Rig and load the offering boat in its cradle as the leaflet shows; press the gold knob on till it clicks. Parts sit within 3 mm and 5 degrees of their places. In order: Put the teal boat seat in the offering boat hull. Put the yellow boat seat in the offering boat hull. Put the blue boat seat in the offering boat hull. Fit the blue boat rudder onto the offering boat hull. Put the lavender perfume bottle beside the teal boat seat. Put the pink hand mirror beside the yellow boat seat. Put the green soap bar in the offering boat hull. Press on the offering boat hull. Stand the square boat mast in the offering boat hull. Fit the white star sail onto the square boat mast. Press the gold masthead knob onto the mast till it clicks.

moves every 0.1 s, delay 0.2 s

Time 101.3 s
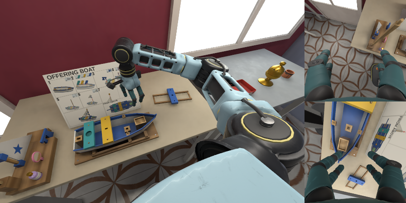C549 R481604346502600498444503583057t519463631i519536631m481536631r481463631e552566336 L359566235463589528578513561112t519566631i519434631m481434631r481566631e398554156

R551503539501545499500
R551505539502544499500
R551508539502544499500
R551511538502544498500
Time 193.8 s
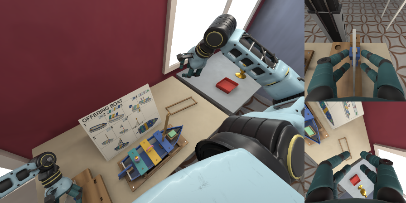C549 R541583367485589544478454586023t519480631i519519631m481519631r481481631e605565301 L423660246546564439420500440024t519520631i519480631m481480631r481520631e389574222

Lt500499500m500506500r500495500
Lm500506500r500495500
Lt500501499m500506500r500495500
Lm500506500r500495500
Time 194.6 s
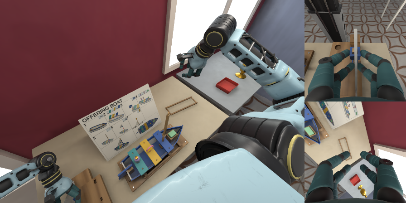C549 R541583367485589544478454586023t519480631i519519631m481519631r481481631e605565301 L423660246546564439420500440020t519518631i519481632m481492632r481509631e389574222

Lt500481492i500530485m500530482r500474483
L500497499t500475487i500539476m500538472r500466473
L500486498i500537477m500536473r500466474
L499471498r500467475
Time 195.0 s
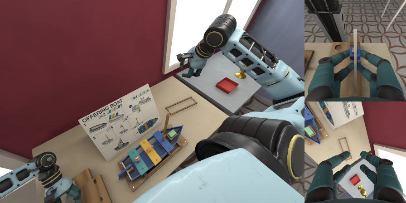C549 R541583367485589544478454586023t519480631i519519631m481519631r481481631e605565301 L423660246546564439420500440016t519516630i519483631m481493631r481507631e389574222

L500456498t500477488
L499445499
L500439499
L500440498
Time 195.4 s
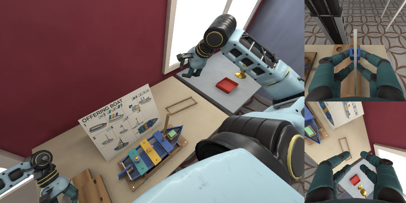C549 R541583367485589544478454586023t519480631i519519631m481519631r481481631e605565301 L423653245546565439420500439015t519515630i519484631m481494631r481506630e387570219

L500456498
L500475498
hold
hold
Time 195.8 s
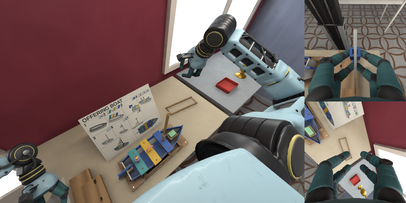C549 R541583367485589544478454586023t519480631i519519631m481519631r481481631e605565302 L423635246546565440420500439015t519515630i519484631m481494631r481506630e384561213

hold
hold
L500483500500504500500
R500499498 L501467502500510500500
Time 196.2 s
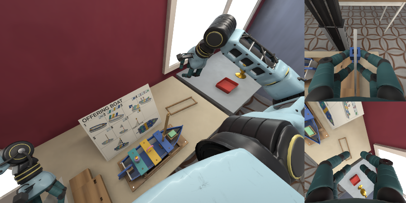C549 R541583367485589544478454586023t519480631i519519631m481519631r481481631e605565301 L423632245546564439420500440015t519515630i519484631m481494631r481506630e384560212

L504458506500522499500
L506459510500533498500
Re500498501 L509462514500540498500e514474548
L509464517500543498500e521462553
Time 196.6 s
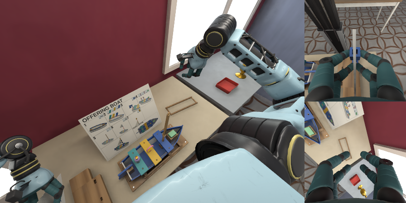C549 R541583367485589544478454586023t519480631i519519631m481519631r481481631e606565302 L423624246540565435415501448015t519515630i519484631m481494631r481506630e384557214

L510466519500544499500e528452554
L509466519500545499500e534449550
L510467520501545499500e539451545
L510468521501545499500e543451538
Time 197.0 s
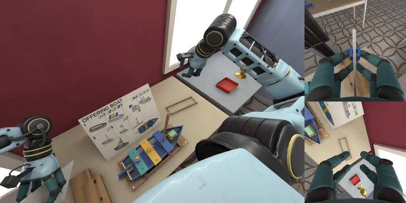C549 R541582367485589544478454586023t519480631i519519631m481519631r481481631e606565301 L425612251508564424400503491015t519515630i519484631m481494631r481506630e389547230

L510469523501544499500e545453531
L511470525501544499500e546454524
L512471526502544498500e546455516
L512472527502545498500e542459509
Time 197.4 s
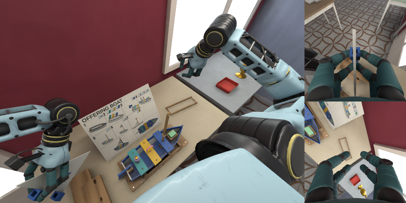C549 R541582367485589544478454586023t519480631i519519631m481519631r481481631e605565301 L427602259471565430409504541015t519515630i519484631m481494631r481506630e402531243

L513473527502545499500e540462502
L514474529502545499500e536465497
L515474530503545499500e527471493
L516475530503545499500e518477491
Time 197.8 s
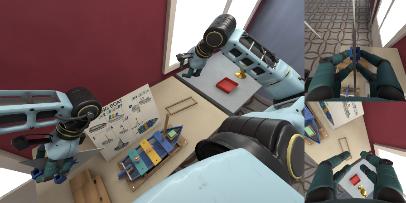C549 R541583367485589544478454586023t519480631i519519631m481519631r481481631e605565301 L430593269443568454440504580015t519515630i519484631m481494631r481506630e416517246

L517476531503545499500
L518476531503544499500
L520477532503544499500
L522478532504545499500
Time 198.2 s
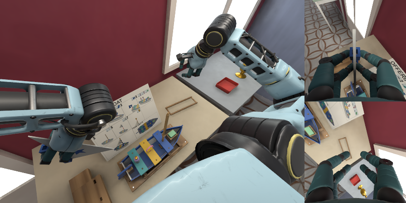C549 R541583367485589544478454586023t519480631i519519631m481519631r481481631e605565301 L435585280429569489487502599015t519515630i519484631m481494631r481506630e423508244

L525478532504545499500
L527479532504545500500e485499487
L529480532504545500500e482502488
L531481532504545500500e480504488
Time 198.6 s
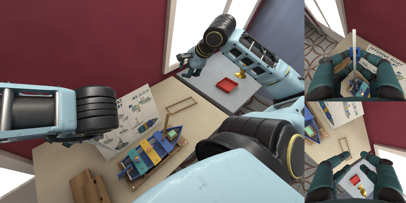C549 R541583367485589544478454586023t519480631i519519631m481519631r481481631e605565301 L442578292434570527536499593015t519515630i519484631m481494631r481506630e422505239

L535483530504545499500e481505489
L538484528504545499500
L543486525504545499500
L546487522504545500500
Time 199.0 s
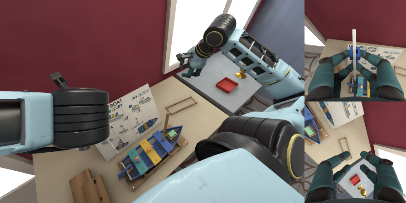C549 R541582367485589544478454586023t519480631i519519631m481519631r481481631e605565301 L453572304455568558577496564015t519515630i519484631m481494631r481506630e417505236

L550490518504545500500
L553492514503545500500e488514504
L557494509503545500500i500537477m500536473r500468477e492514508
L560496504503546500500e495514511
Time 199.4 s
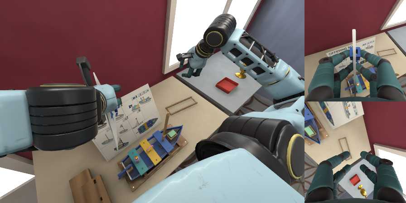C549 R541582367485589544478454586023t519480631i519519631m481519631r481481631e605565302 L469567312489566574598495519015t519515630i519484631m481494631r481506630e411508235

L563500497503546500500
L565502491502545501500
L565504485502544501500
L563506481501541501500
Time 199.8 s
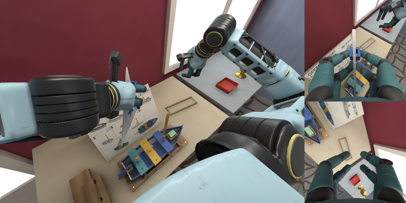C549 R541583367485589544478454586023t519480631i519519631m481519631r481481631e605565301 L489567315526564572595497469015t519515630i519484631m481494631r481506630e410513238

L552510481501534500500
L539514484500525500500
L523517489500515500500
L511517493
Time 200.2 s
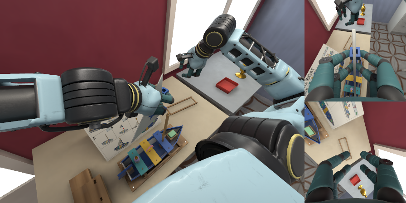C549 R541583367485589544478454586023t519480631i519519631m481519631r481481631e605565301 L510568310554564555571500430015t519515630i519484631m481494631r481506630e413517245

L503513496
hold
hold
hold
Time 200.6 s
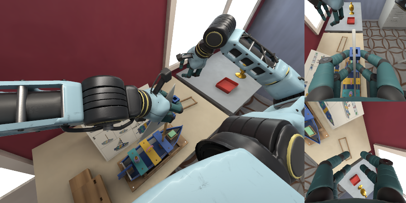C549 R541583367485589544478454586023t519480631i519519631m481519631r481481631e605565301 L516574307560565547562501421015t519515630i519484631m481494631r481506630e415521249

hold
hold
hold
L499500504
L498501511500499501500
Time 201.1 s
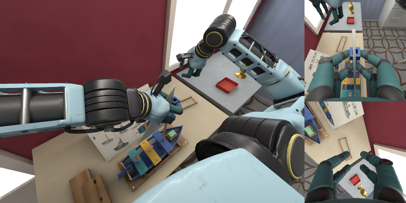C549 R541583367485589544478454586023t519480631i519519631m481519631r481481631e605565301 L516575307560565547561500421015t519515630i519484631m481494631r481506630e415521249

L498502516500498501500
L498502517500498502500
L498501515500498502500
L498501512e507500504
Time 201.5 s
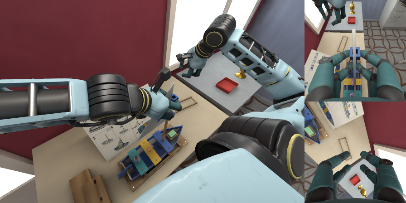C549 R541583367485589544478454586023t519480631i519519631m481519631r481481631e605565301 L515575311559565548562500422015t519515630i519484631m481494631r481506630e416522250

L498501507500499501500
L499503502
L499504500
L500505499
